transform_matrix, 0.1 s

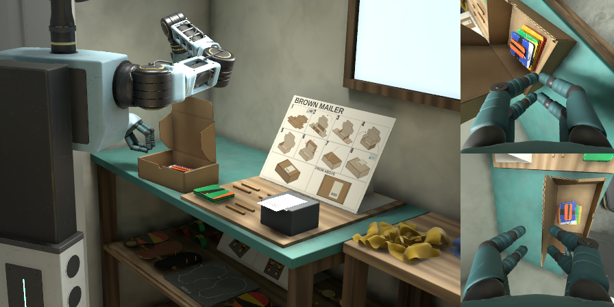R 605 -106 1157, 31 -13 -94, -87 37 -34, 34, tips 18 -25 131, 19 25 131, -19 24 131, -19 -25 131. L 596 52 941, 8 -69 -72, -9 71 -70, 0, tips 18 9 129, 19 -5 128, -19 -7 129, -19 7 129. Base. Camera -1336 -968 1561, 90 34 -28, 35 -93 2
right matrix: -0.389 -0.868 0.309 0.605 -0.921 0.365 -0.133 -0.106 0.003 -0.336 -0.942 1.157; gripper: 0.034; thumb: 0.018 -0.025 0.131; index: 0.019 0.025 0.131; middle: -0.019 0.024 0.131; ring: -0.019 -0.025 0.131
left matrix: -0.993 -0.087 0.082 0.596 -0.119 0.710 -0.694 0.052 0.003 -0.699 -0.716 0.941; gripper: 0.000; thumb: 0.018 0.009 0.129; index: 0.019 -0.005 0.128; middle: -0.019 -0.007 0.129; ring: -0.019 0.007 0.129
base: 0.000 0.000 0.000

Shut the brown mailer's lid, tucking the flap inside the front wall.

right matrix: -0.383 -0.868 0.315 0.605 -0.924 0.362 -0.126 -0.102 -0.005 -0.339 -0.941 1.156; thumb: 0.018 -0.025 0.132; middle: -0.019 0.025 0.131
left matrix: -0.993 -0.087 0.086 0.597 -0.122 0.713 -0.691 0.051 -0.001 -0.696 -0.718 0.940; thumb: 0.018 0.004 0.127; index: 0.019 0.001 0.125; middle: -0.019 0.002 0.125; ring: -0.019 -0.001 0.125
